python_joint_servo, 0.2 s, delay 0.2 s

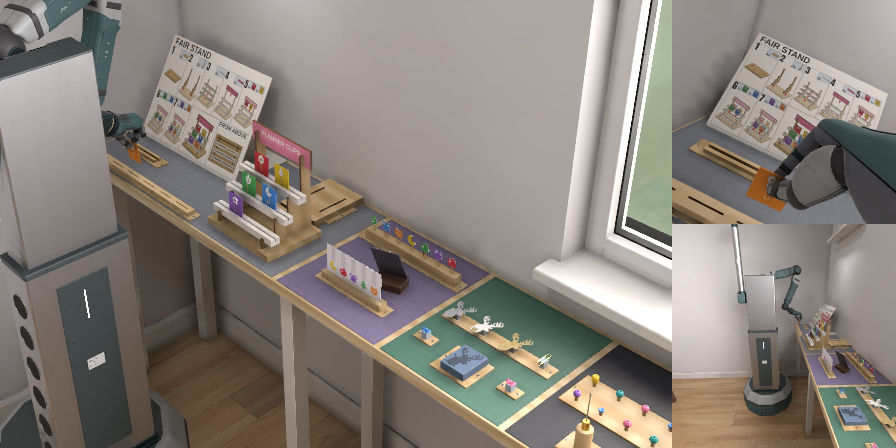R joints 75 68 137 -78 24, 185 -364 927, 31 -23 -92, -7 -97 22, 0, tips 15 39 124, 16 55 126, 7 44 72. Torso joints 850. Base. Camera -2013 881 2245, 63 -56 -54, -67 -74 -1
arm.servo_j([1.312, 1.183, 2.393, -1.354, 0.414])
arm.gripper.move(0.000)
arm.move_thumb(0.015, 0.039, 0.124)
arm.move_index(0.016, 0.055, 0.126)
arm.move_middle(0.007, 0.044, 0.072)
torso.move(0.850)
base.move(0.000, 0.000, 0.000)

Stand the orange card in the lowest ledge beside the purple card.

arm.servo_j([1.303, 1.086, 2.417, -1.273, 0.431])
arm.move_thumb(0.015, 0.040, 0.124)
arm.move_index(0.016, 0.053, 0.125)
arm.move_middle(0.006, 0.044, 0.072)
